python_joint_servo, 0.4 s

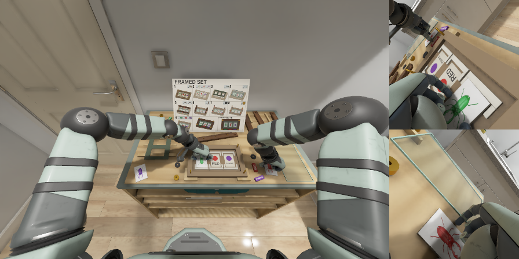R joints 122 21 21 108 67 -8 77, 429 -366 864, 0 0 -100, -14 -99 0, 39, tips 12 4 97, 12 75 98, 6 37 62, -8 33 55. L joints 109 14 52 94 20 -19 -90, 463 -33 875, 0 5 -100, -1 100 5, 30, tips 13 -11 91, 13 -69 92, 6 -38 53, -9 -36 47. Torso joints 718. Base. Head 0 47. Camera 135 0 1450, 68 0 -73, 0 -100 0
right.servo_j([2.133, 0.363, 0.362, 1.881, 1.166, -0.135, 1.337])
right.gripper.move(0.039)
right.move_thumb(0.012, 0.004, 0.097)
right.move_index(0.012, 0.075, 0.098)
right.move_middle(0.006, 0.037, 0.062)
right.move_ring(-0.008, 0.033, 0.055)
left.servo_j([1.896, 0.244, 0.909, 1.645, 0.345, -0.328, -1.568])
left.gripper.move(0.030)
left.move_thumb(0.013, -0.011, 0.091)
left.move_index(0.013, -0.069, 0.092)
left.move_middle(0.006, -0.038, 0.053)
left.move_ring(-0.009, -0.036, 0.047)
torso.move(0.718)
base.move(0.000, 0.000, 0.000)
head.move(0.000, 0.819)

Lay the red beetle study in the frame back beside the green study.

right.servo_j([2.117, 0.360, 0.361, 1.874, 1.161, -0.128, 1.342])
right.gripper.move(0.031)
right.move_thumb(0.013, 0.010, 0.091)
right.move_index(0.013, 0.068, 0.091)
left.servo_j([1.898, 0.243, 0.910, 1.645, 0.347, -0.329, -1.566])
left.gripper.move(0.031)
left.move_thumb(0.013, -0.010, 0.091)
left.move_index(0.013, -0.070, 0.093)
left.move_middle(0.006, -0.037, 0.053)
